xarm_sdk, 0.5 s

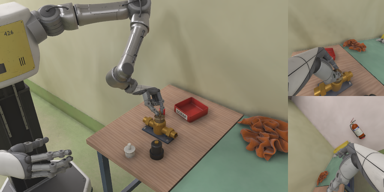R 678 -85 1129, -2 98 -18, 99 4 11, 104, tips 9 -10 133, 25 112 135, 7 113 135, -11 113 131. L 557 424 916, 62 -5 -78, -7 -100 0, 0, tips 17 -39 133, 17 -62 134, 7 -48 73, -11 -44 65. Base. Camera 1276 -285 1665, -63 55 -55, 67 74 -3
right.set_servo_cartesian([678.0, -84.8, 1129.5, 149.1, -77.6, 122.6])
right.set_gripper_position(850)
right.move_thumb(8.8, -9.9, 133.1)
right.move_index(24.9, 112.2, 134.9)
right.move_middle(6.5, 112.7, 135.3)
right.move_ring(-11.4, 113.1, 131.3)
left.set_servo_cartesian([557.4, 424.0, 915.7, 179.7, -38.5, -4.0])
left.set_gripper_position(0)
left.move_thumb(16.7, -38.8, 132.9)
left.move_index(17.3, -61.8, 134.5)
left.move_middle(7.3, -47.6, 73.1)
left.move_ring(-10.8, -43.6, 64.7)
base.move(0.0, 0.0, 0.0)

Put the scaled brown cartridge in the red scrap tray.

right.set_servo_cartesian([677.0, -85.7, 1129.7, 148.5, -77.7, 123.0])
left.set_servo_cartesian([556.5, 422.7, 950.8, 179.8, -38.7, -4.1])
left.move_thumb(20.7, -74.6, 115.0)
left.move_index(24.8, -26.5, 114.3)
left.move_middle(7.4, -48.7, 67.4)
left.move_ring(-10.8, -45.2, 60.7)
